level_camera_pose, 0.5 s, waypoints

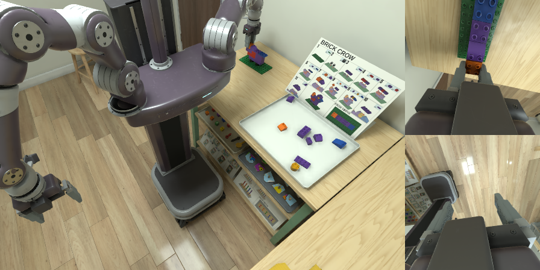R -419 630 221, 0 100 0, -83 0 -55, 94. L 269 763 1251, 0 100 0, -78 0 -63, 31. Base. Camera 866, -1 80 60, 100 2 0
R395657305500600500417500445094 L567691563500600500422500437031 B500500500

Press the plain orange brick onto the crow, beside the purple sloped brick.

L567693563500600500423500436000 B500500499
